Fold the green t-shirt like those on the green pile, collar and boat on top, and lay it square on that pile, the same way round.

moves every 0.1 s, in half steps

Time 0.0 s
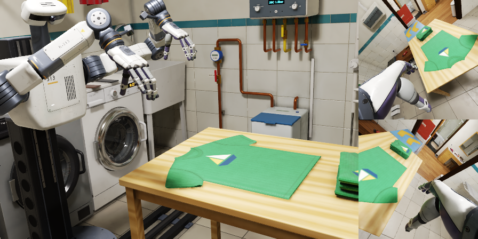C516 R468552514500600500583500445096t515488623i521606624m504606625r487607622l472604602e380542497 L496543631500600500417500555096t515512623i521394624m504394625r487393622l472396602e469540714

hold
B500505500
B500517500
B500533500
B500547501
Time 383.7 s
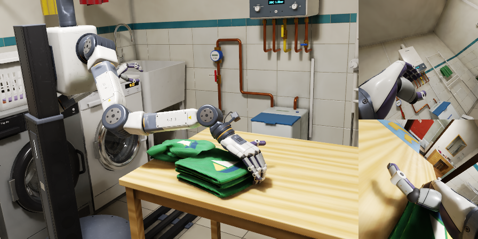C516 R547621509514598487571481433020t616539544i523574625m504574625r487574622l471603603e444585558 L441579751587541526461591488040t515481624i521425625m504426625r487425621l473423609e319608705

R492500510500496500500i498503501
R492502510500496500500i497500500
R493500507500496500500i496498499m500498500
R494500505500496500500i498496498m500497500
R496500504i500495499m500496500
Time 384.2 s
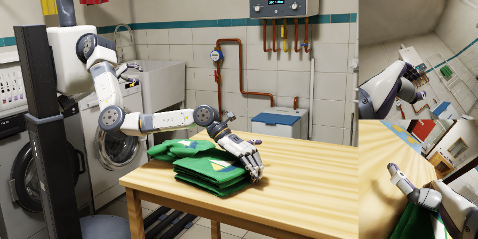C516 R545620511515598487574481435020t616539544i519574625m504574625r487574622l471603603e441586558 L441579751587541526461591488040t515481624i521425625m504426625r487425621l473423609e319608705

R497500503i502495499
Ri504496499m500499499
Ri504499500m500501499
Ri504502501m500502500
Ri502505502m500502501
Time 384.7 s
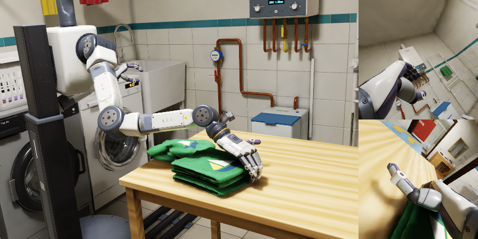C516 R545620512515598487574481436018t616539544i524571625m504572625r487574622l471603603e441586558 L440579751587541526461591488040t515481624i521425625m504426625r487425621l473423609e319608705

Ri499503501
Ri497501500m500501500
hold
R504494499
R510484496500498500500i499500500
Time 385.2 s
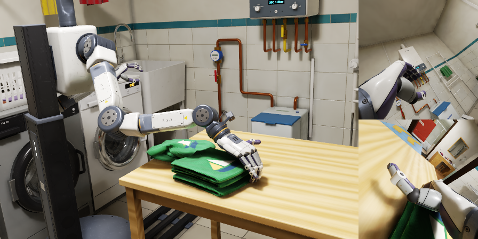C516 R545620512515598487574481436020t616539544i522574626m504574625r487574622l471603603e441586558 L440579751587541526461591488040t515481624i521425625m504426625r487425621l473423609e319608705

R513466494
R510450493501496501500
R504436496501492501500
R497428500501490501500
R491422502501488501500
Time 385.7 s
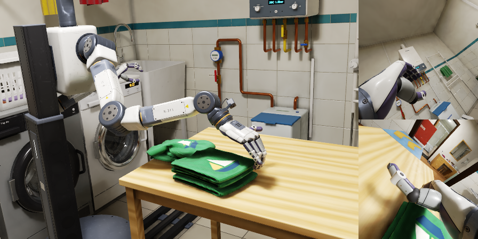C516 R547608511514598489577482439020t616539544i521574626m504574625r487574622l471603603e443581555 L441579751587541526461591488040t515481624i521425625m504426625r487425621l473423609e319608705

R488420505501488501500
R484430509501484501500e488474478
R481442512500480503500
R477450516501474504500
R474458521501472504500
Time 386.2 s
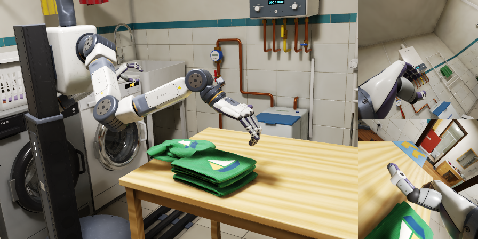C516 R543591513514599492586484452020t616539544i521574626m504574625r487574622l471603603e440575550 L440579751587541526461591488040t515481624i521425625m504426625r487425621l473423609e318608705

R468464527501472504500
R462468532501472504500
R456470538504472504500
R450472543503472506500
R448476547501472504500
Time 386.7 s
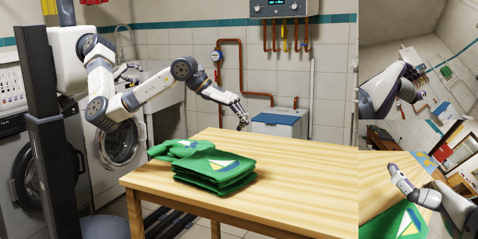C516 R533582522512599496596487475020t616539544i521574626m504574625r487574622l471603603e433575548 L440579751587541526461591488040t515481624i521425625m504426625r487425621l473423609e318608705

R445480550501472504500
R444484551503474503500
R442488553501476504500
R448492547501480504500
R459496541503482503500
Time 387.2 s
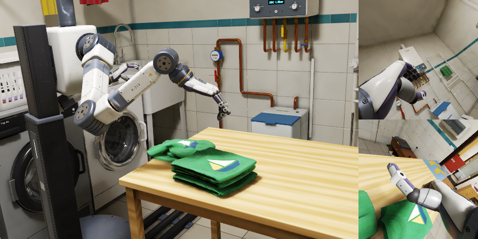C516 R519578535510599498599490496020t616539544i521574626m504574625r487574622l471603603e424578549 L440579751587541526461591488040t515481624i521425625m504426625r487425621l473423609e318608705

R470500530503488503500
R479502519503492503500
R490500509
hold
hold
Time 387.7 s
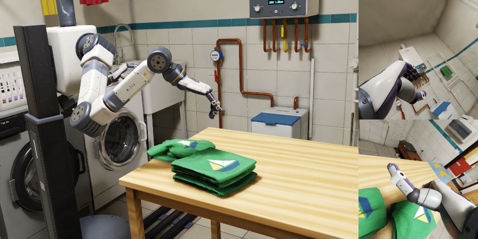C516 R514578540509600500600491502020t616539544i521574626m504574625r487574622l471603603e421579550 L440579751587541526461591488040t515481624i521425625m504426625r487425621l473423609e318608705

hold
Rt495488523i500519500m500517501r500514501l501493504
Rt480472549i500527500m500529501r500530501l501501500
Rt454462563i500524499m500525500r500523500l501504498
Rt425464554m500516499r500514498
Rt424478530i500506498r500507498
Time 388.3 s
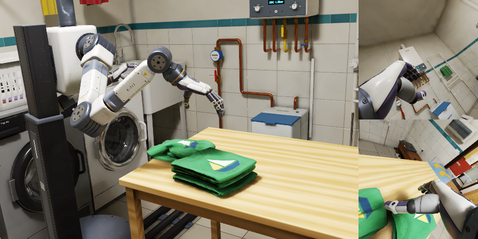C516 R514578540508600501600492502091t570497613i521603625m504603626r487601622l471603603e421579550 L440579751587541526461591488040t515481624i521425625m504426625r487425621l473423609e318608705

Rt447491510i500503499m500503499
Rr500503500
hold
Rt496499500l501499501
hold
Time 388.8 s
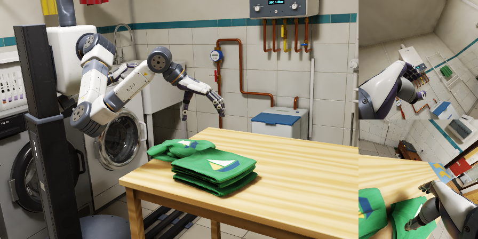C516 R514578540508600501600491502096t517488623i521606624m504606625r487607622l472604602e421579550 L440579751587541526461591488040t515481624i521425625m504426625r487425621l473423609e318608705

Rl500500501
hold
R501500501500498500500l500501499 B500500499
R503500506 B500500498
R507500510500498500500 B500500496
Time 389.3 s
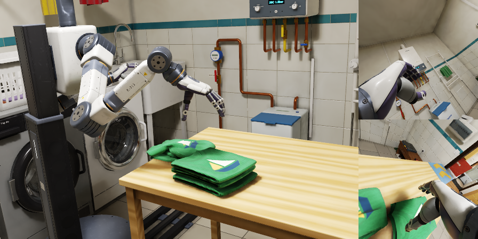C516 R514578540508600501600492503096t515487623i521606624m504606625r487607622l473602604e421579550 L441579751587541526461591489040t515481624i521425625m504426625r487425621l473423609e319608705

R511500515500498500500 B500500494
R515500516500496500500 B500500491
R516500521500496500500 B500500489
R520500525500496500500 B500500488
R523500528500494500500 B500500487
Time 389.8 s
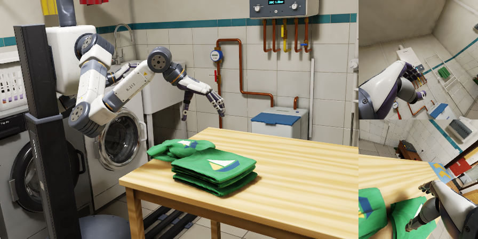C516 R514578540508600500600492503096t515488623i521606624m504606625r487607622l473601604e420579548 L444579748588541523460591490040t515481624i521425625m504426625r487425621l473423609e320608707

R524500532500492500500e514492495 B500500485
R527500535500492500500 B500500483
R529500538500492500500 B500500481
R531500540500492500500 B500500480
R532500544500492500500 B500500479
